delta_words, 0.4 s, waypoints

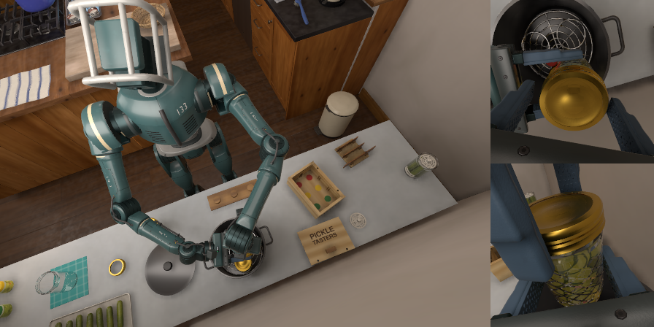R -58 892 80, 96 25 10, 11 0 -99, 63. L -60 833 78, 0 100 1, 98 0 -18, 84. Base. Camera 1130, -6 90 42, 100 7 0

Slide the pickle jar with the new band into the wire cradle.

R up 1 tipaway 0 close 13 L right 0 ccw 22 B500501500
